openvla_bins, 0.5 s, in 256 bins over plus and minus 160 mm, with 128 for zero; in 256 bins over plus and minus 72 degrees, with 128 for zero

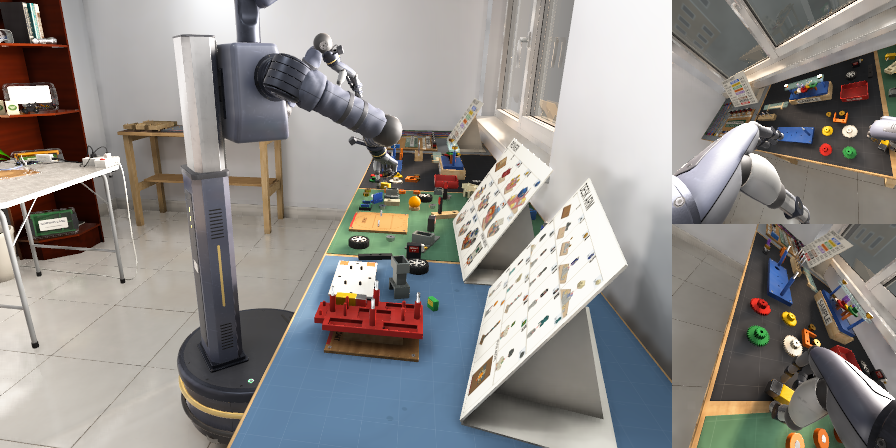R 183 -163 1810, 0 94 33, 58 -27 77, 19, tips 15 23 124, 15 70 126, 7 44 74, -10 40 66, -21 39 60. L 47 -523 1855, 0 94 33, -87 17 -47, 96, tips 15 12 123, 21 -106 124, 4 -106 125, -13 -107 122, -28 -104 102. Base. Camera 1216, 0 -94 -33

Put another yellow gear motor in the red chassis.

128 128 128 128 128 128 26 128 133 128 129 121 127 128 128 128 128 128 128 128 128 128 128 128 128 128 128 128 255 128 128 128 128 128 128 128 128 128 128 128 128 128 128 128 128 128 128
